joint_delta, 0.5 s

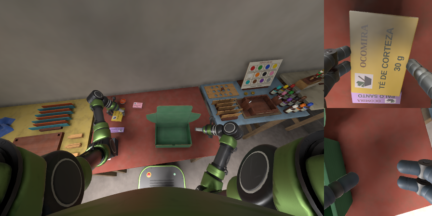R joints 32 -18 124 45 -104 70, 387 -297 114, 34 -5 -94, -12 -99 1, 47, tips 0 -32 129, 12 31 130, -12 31 130. L joints 22 20 76 38 -108 71, 558 344 62, 6 2 -100, -8 -100 -2, 75, tips 0 48 145, 12 -44 147, -12 -44 147. Torso joints 670. Base. Camera 102 0 881, 52 -1 -85, -2 -100 0

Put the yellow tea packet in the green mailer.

R499500499500500500499t500500500i500500500m500500500 L414329765529479633485t500490500i500507500m500508500 B500500500
